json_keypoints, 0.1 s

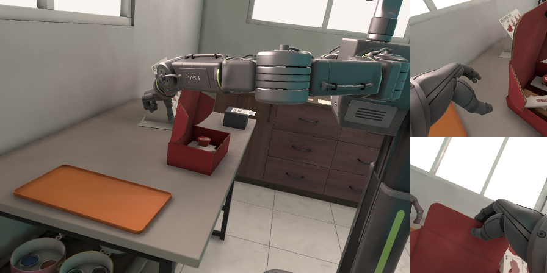R 570 -29 1086, 64 39 -67, 73 -3 68, 4, tips 13 30 104, 20 49 106, 5 46 105, -8 34 55, -18 33 50. L 612 171 997, -4 -40 -92, -91 40 -13, 59, tips 13 -4 104, 20 -75 106, 5 -75 105, -8 -34 55, -18 -33 49. Base. Camera 281 1012 1261, 21 -92 -34, -96 -26 12
{"right": {"points": [493.6, -75.9, 1166.3, 561.0, -28.8, 1078.0, 578.9, -29.5, 1094.7], "thumb": [12.7, 30.2, 104.5], "index": [20.3, 48.5, 106.1], "middle": [5.1, 46.0, 105.2], "ring": [-8.4, 34.0, 55.2], "little": [-18.2, 32.5, 50.2]}, "left": {"points": [616.8, 218.5, 1107.0, 576.1, 186.6, 991.8, 647.8, 154.8, 1002.4], "thumb": [12.9, -3.5, 104.3], "index": [19.9, -75.3, 105.7], "middle": [5.3, -75.4, 105.2], "ring": [-8.4, -33.8, 55.5], "little": [-18.3, -32.9, 49.5]}, "base": [0.0, 0.0, 0.000]}

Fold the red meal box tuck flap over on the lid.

{"right": {"points": [459.8, -74.0, 1139.8, 544.2, -27.6, 1067.4, 556.7, -28.1, 1084.7], "thumb": [12.7, 30.9, 104.4], "index": [19.6, 45.4, 104.9], "middle": [5.1, 42.5, 105.2], "ring": [-8.4, 33.5, 56.0], "little": [-18.1, 32.6, 50.3]}, "left": {"points": [617.3, 218.4, 1106.6, 576.3, 186.6, 991.3, 648.4, 154.6, 1002.0], "thumb": [13.0, -3.2, 104.3], "index": [19.9, -75.5, 105.7], "middle": [5.2, -75.5, 105.2], "ring": [-8.5, -33.9, 54.6], "little": [-18.0, -33.0, 48.8]}, "base": [-0.1, 0.2, 0.000]}
